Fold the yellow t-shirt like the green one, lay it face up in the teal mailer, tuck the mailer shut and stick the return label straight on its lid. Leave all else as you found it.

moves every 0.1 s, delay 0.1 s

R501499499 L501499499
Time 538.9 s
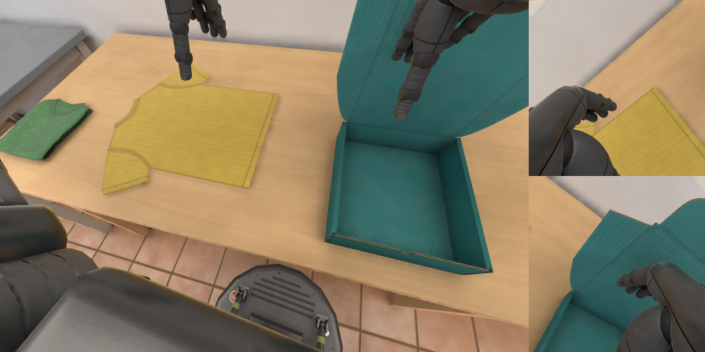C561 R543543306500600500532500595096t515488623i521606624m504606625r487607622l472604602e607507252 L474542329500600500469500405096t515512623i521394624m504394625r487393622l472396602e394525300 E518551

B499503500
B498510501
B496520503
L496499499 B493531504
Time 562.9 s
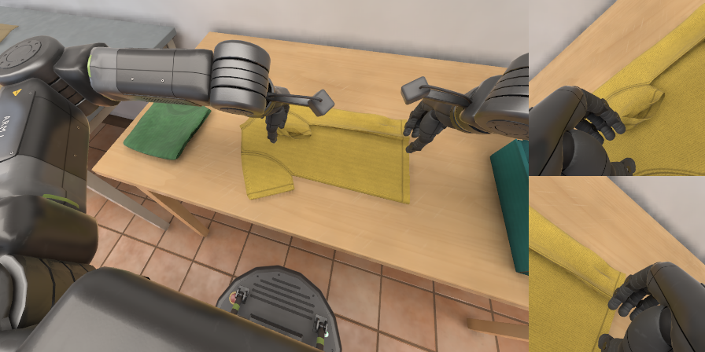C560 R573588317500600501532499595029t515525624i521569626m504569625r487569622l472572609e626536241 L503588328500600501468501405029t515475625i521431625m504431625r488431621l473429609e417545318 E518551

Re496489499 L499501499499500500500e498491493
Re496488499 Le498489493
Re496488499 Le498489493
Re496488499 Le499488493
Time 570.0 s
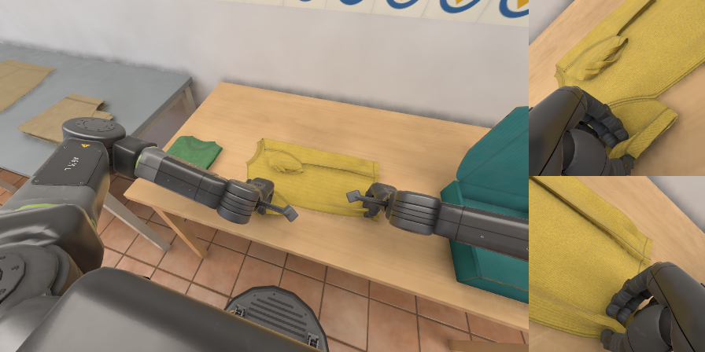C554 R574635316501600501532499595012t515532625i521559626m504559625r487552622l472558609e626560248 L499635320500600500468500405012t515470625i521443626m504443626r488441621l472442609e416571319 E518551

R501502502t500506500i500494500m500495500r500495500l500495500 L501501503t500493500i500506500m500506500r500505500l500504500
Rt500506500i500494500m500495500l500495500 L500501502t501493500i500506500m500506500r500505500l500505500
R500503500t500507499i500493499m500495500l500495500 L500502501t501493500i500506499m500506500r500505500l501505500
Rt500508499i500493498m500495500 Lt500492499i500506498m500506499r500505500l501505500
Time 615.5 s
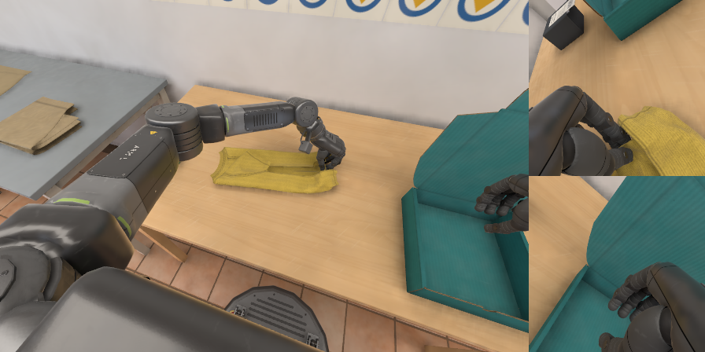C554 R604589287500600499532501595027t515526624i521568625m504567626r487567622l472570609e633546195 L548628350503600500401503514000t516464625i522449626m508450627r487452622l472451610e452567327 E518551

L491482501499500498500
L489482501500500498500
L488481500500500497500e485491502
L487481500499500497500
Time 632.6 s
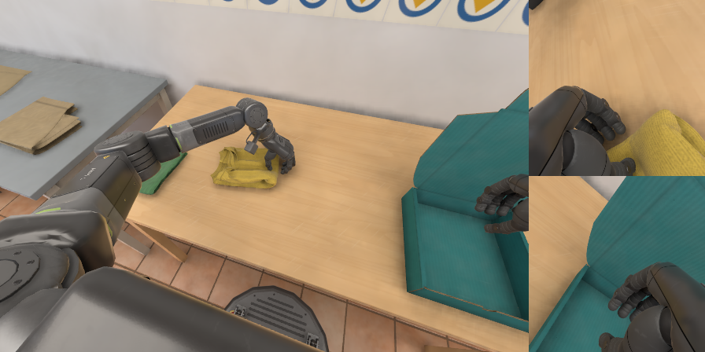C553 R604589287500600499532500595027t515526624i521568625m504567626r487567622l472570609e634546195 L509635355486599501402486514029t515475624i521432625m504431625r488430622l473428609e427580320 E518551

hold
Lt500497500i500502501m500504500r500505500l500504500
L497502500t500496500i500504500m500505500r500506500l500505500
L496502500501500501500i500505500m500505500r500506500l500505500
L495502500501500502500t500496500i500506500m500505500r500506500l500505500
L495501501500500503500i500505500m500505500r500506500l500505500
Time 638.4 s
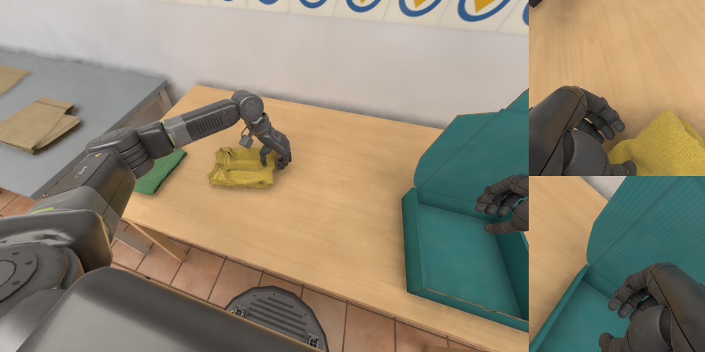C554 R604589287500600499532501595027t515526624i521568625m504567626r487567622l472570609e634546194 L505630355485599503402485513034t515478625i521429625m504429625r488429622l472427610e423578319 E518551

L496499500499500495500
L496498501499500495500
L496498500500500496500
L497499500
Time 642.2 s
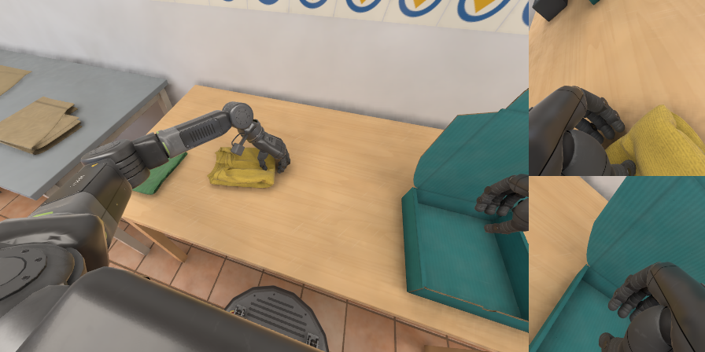C553 R604589287500600499532500595027t515526624i521568625m504567626r487567622l472570609e634546195 L505635355498600500401498513032t515477624i521430625m504430625r487430622l472428610e421583316 E518551

L497502500t500495500i500505500m500505500r500506500l500505500
L496502500t500494500i500505500m500505500r500506500l500505500
L496502500499500500500i500505500m500505500r500506500l500506500
L496502500500500501500t500494500i500505500m500505500r500506500l500506500
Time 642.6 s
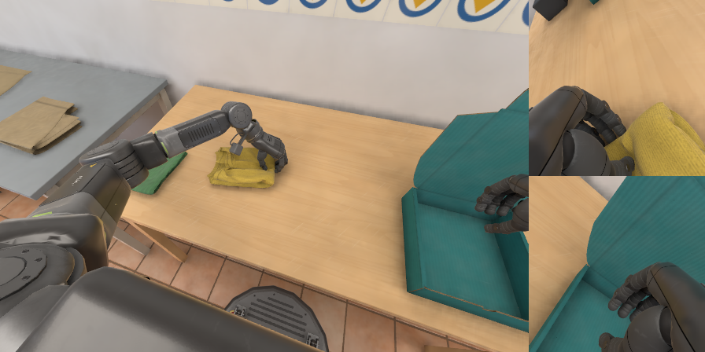C553 R604589287500600499532500595027t515526624i521568625m504567626r487567622l472570609e634546195 L504635355498600500401498513020t515472625i521437625m504437626r487439622l472435610e420583316 E518551

L497502500500500501500t500494500i500505500m500505500r500506500l500506500
L497502500500500501500t500494500i500505500m500506500r500506499l500506500
L496502500500500502500t500493500i500506500m500506500r500506499l500506500
L496502500500500502500t500492499i500506499m500506499r500506500l501506499
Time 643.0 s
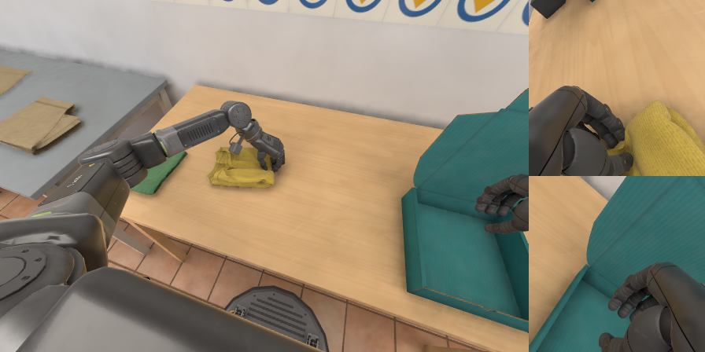C553 R604589287500600499532500595027t515526624i521568625m504567626r487567622l472570609e634546195 L503635355495600501401495513008t515467625i521443626m504444626r487446621l472443610e419582316 E518551

L496502500500500502500t500492499i500507499m500506499r500505500l501506499
L496502501500500503500t500492499i500506500m500506500r500505500l500506500
Lt501498499i500505500m500505500
L498502500i500508498m500506499
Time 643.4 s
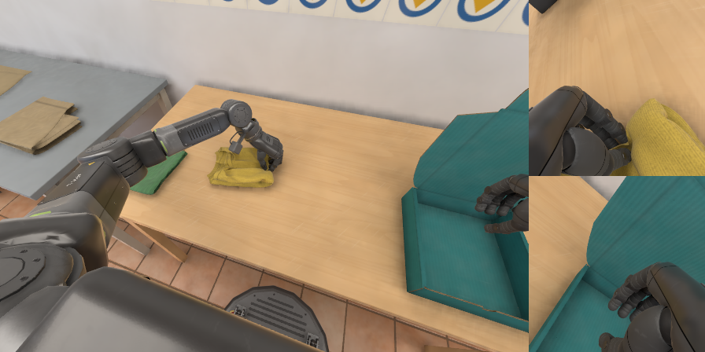C553 R604589287500600499532500595027t515526624i521568625m504567626r487567622l472570609e634546195 L502635356492600501401492513001t515464626i521447627m504449627r487452622l472450609e420582317 E518551

Lt501483495i499509497m501505497
Lt503470489i498513494m501506496
L498502500t504462483i498517492m501508495
Li499519491
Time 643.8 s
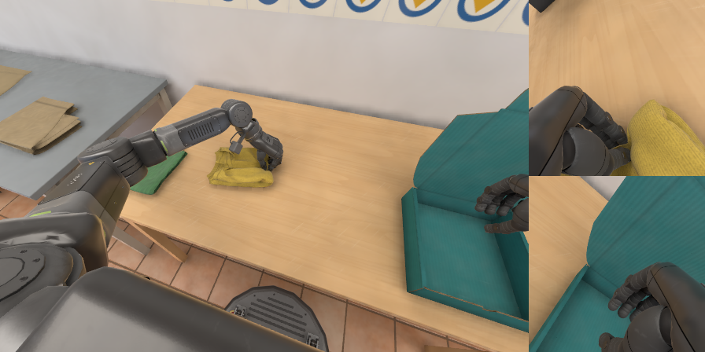C553 R604589287500600499532500595027t515526624i521568625m504567626r487567622l472570609e634546195 L502635356492600501401492513000t514462625i520447626m504449626r487452622l472451609e420582317 E518551

hold
Lm501510494
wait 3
L498497500
L497492500500501499500
L496488501500501498500
L495485501500500497500
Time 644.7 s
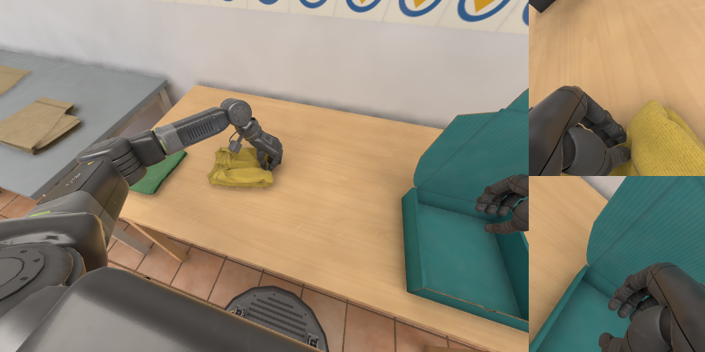C554 R604589287500600499532501595027t515526624i521568625m504567626r487567622l472570609e634546194 L501633355492600501401492514000t514461625i520447626m504448626r487452622l472451609e419581316 E518551

L495483501
L495481500500500497500
L494481500500500497500
L492480500499500497500
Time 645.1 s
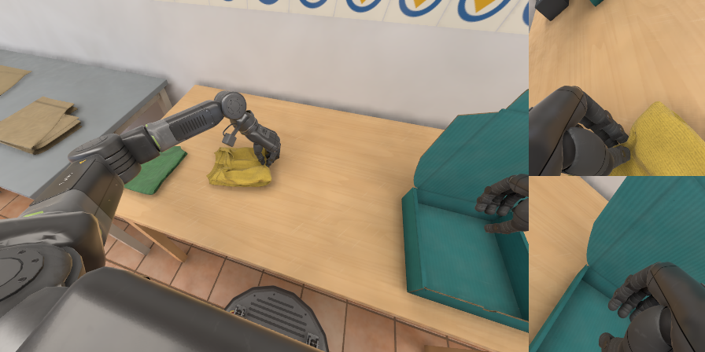C554 R604589287500600499532500595027t515526624i521568625m504567626r487567622l472570609e634546194 L500627356496600501401496514000t514461625i520447626m504448626r487453622l472451609e416579316 E518551

L492479501499500497500
L492479501
L490479501500500499500
L489479502
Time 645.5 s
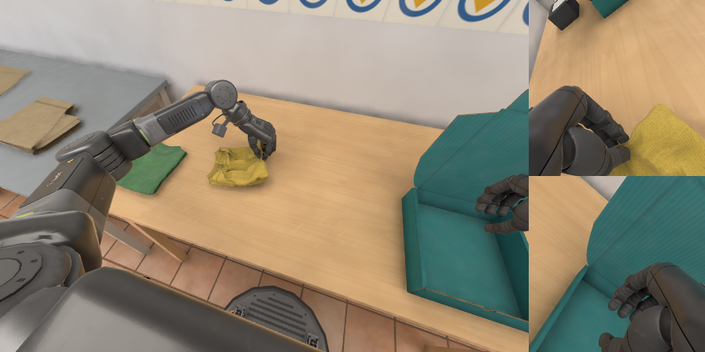C554 R604589287500600499532500595027t515526624i521568625m504567626r487567622l472570609e634546194 L496618356499600500401499514000t514461625i520447626m504448626r487453622l472451609e412576315 E518551

L487479502
L486479501
L486479501
L485479501
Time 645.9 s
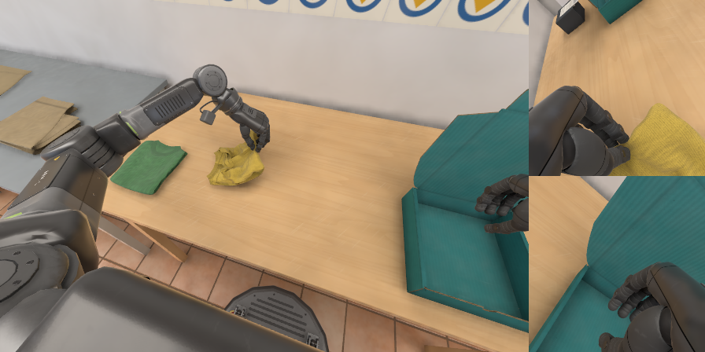C554 R604589287500600499532501595027t515526624i521568625m504567626r487567622l472570609e634546194 L491609357500600500401500514000t514461625i520447626m504448626r487453622l472451609e409572315 E518551

L485478502
L486477502e492487499
L487478501
L489478501
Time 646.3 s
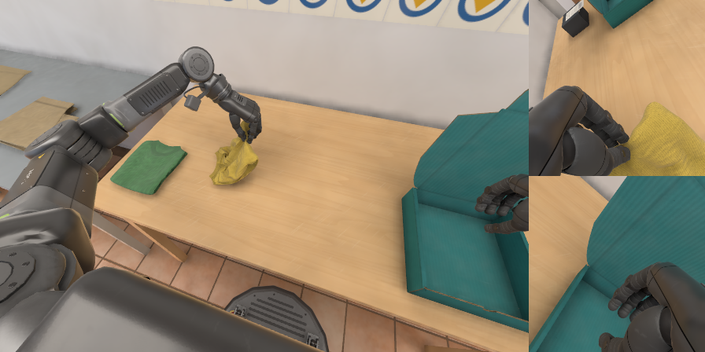C554 R604589287500600499532500595027t515526624i521568625m504567626r487567622l472570609e634546194 L485601358500600500401500514000t514461625i520447626m504448626r487453622l472451609e405568314 E518551

L489478501
L490477501
L490478501
L491479501
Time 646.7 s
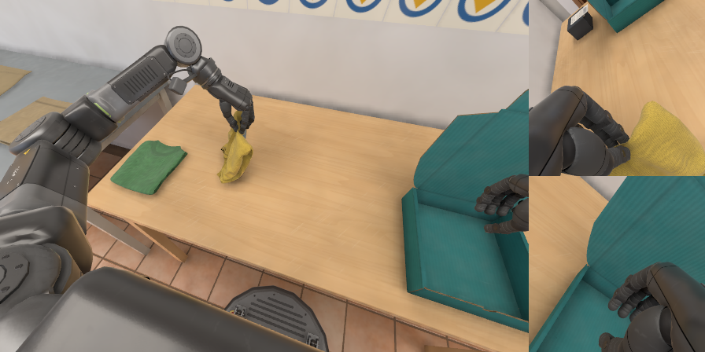C554 R604589287500600499532501595027t515526624i521568625m504567626r487567622l472570609e634546194 L481592358500600500401500514000t514461625i520447626m504448626r487453622l472451609e404564314 E518551

L492479501
L492480500
L493481500
L493482500
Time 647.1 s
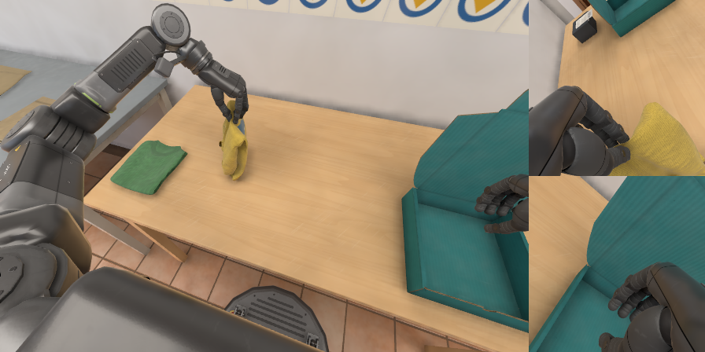C554 R604589287500600499532501595027t515526624i521568625m504567626r487567622l472570609e634546194 L478583359500600500401500514000t514461625i520447626m504448626r487453622l472451609e403561315 E518551

L495483501
L495484501
L496486500
L496488499
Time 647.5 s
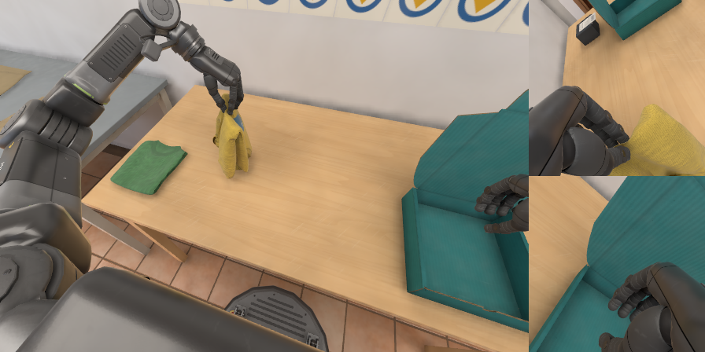C554 R604589287500600499532500595027t515526624i521568625m504567626r487567622l472570609e634546194 L475577359500600500401500514000t514461625i520447626m504448626r487453622l472451609e404559315 E518551

L498493500
L499496500
hold
hold
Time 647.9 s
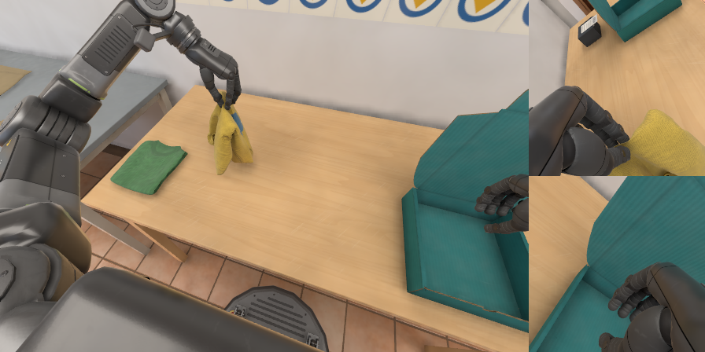C554 R604589287500600499532500595027t515526624i521568625m504567626r487567622l472570609e634546194 L475574359500600500401500514000t514461625i520447626m504448626r487453622l472451609e404558315 E518551

hold
hold
hold
hold
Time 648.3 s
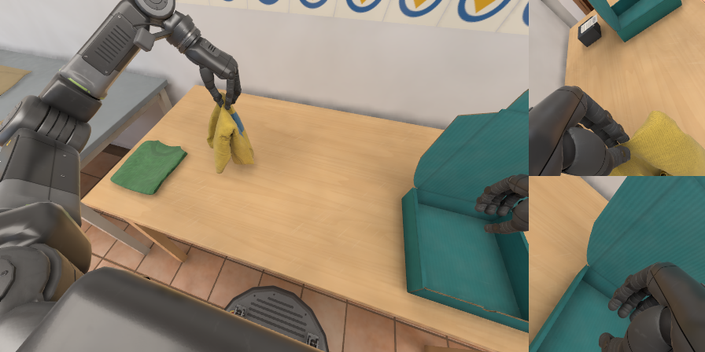C554 R604589287500600499532500595027t515526624i521568625m504567626r487567622l472570609e634546194 L475574359500600500401500514000t514461625i520447626m504448626r487453622l472451609e404558315 E518551

hold
hold
hold
hold
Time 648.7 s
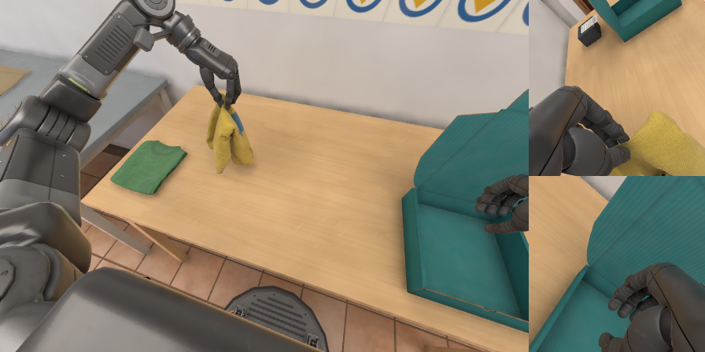C554 R604589287500600499532500595027t515526624i521568625m504567626r487567622l472570609e634546194 L475574359500600500401500514000t514461625i520447626m504448626r487453622l472451609e404558315 E518551

hold
hold
hold
L503498498500498500500
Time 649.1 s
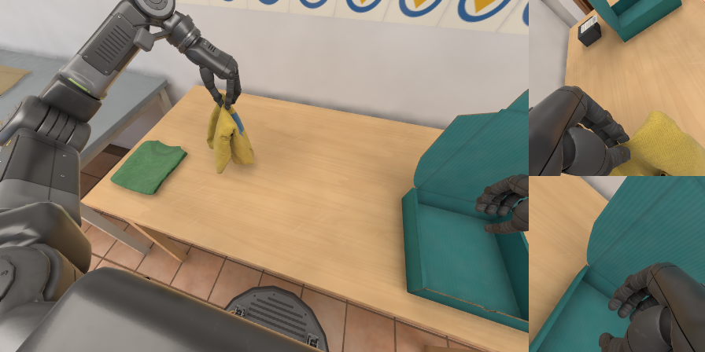C554 R604589287500600499532500595027t515526624i521568625m504567626r487567622l472570609e634546194 L475574359500600500401500514000t514461625i520447626m504448626r487453622l472451609e404558315 E518551

L508497497500495500500
L511496496500493500500
L512495495500493500500
L513495495500492500500e499495500
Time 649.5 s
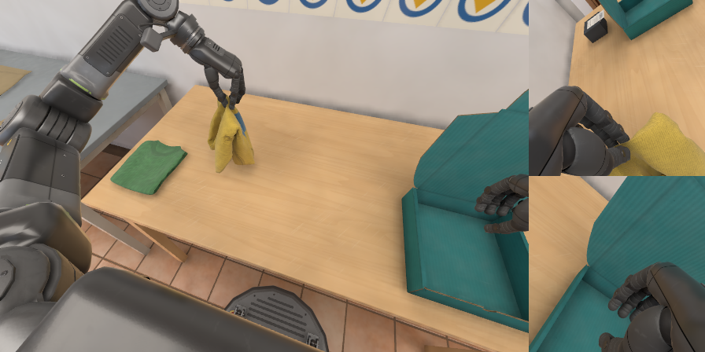C554 R604589287500600499532500595027t515526624i521568625m504567626r487567622l472570609e634546194 L479573358500600500400500505000t514461625i520447626m504448626r487453622l472451609e404558316 E518551

L514495495501491499500
L514494494500490500500
L515494494500490500500
L517494494500490500500
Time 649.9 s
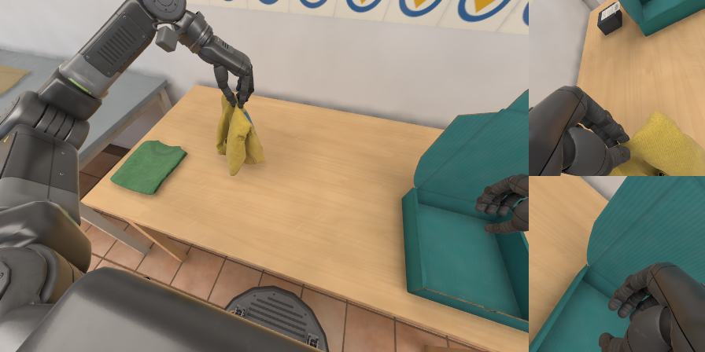C554 R604589287500600499532500595027t515526624i521568625m504567626r487567622l472570609e634546194 L485571356500600500400500491000t514461625i520447626m504448626r487453622l472451609e405556316 E518551

L517494493500489500500
L518493493500488499500
L518493493500488499500
L519493493500488500500
